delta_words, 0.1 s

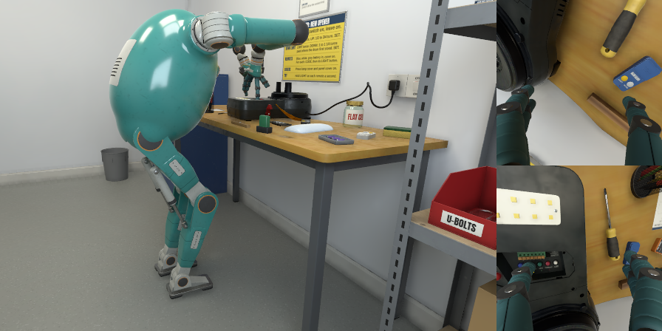R 18 66 1671, -12 95 28, -40 -30 86, 126, tips 0 -75 145, 12 74 146, -12 74 146. L 46 52 1859, 43 90 -1, -76 36 55, 126, tips 0 75 146, 12 -74 147, -12 -74 147. Base. Camera 936, 1 26 97, 100 -3 0

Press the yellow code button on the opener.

R up 11 tipaway 0t500501500i500500500m500500500 L right 0t500500500i500501500m500500500 B500500500
